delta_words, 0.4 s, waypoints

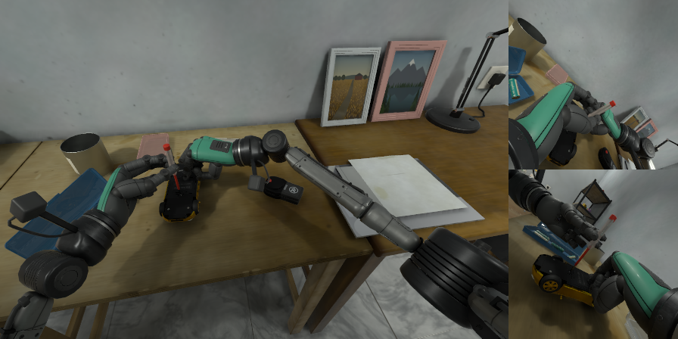R -143 368 381, -57 82 7, -81 -58 10, 0, tips 21 44 80, 17 51 125, 6 43 75, -10 40 66, -22 39 60. L -154 289 327, 83 -3 56, 56 -1 -83, 6, tips 15 -37 124, 23 -58 125, 6 -58 125, -10 -43 56, -22 -42 51. Base. Head -6 25. Camera 417, 2 67 75, 100 -3 0

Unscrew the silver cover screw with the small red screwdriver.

R down 6 tipaway 0t500501500i500500499m500500500r500500500l500499501 L right 1 down 4 ccw 7 close 6t502473487i498514494m499514493r500500500l501500501 B500500500 E500500
